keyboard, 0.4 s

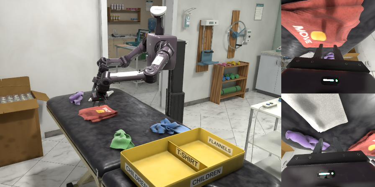R -378 653 2032, -37 90 -22, 71 12 -70, 36. L -314 652 1726, -35 81 46, -86 -9 -50, 35. Base. Camera 1576, 0 31 95, 100 -2 0

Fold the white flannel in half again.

R> d7 f1 s2 k1 e16 j1
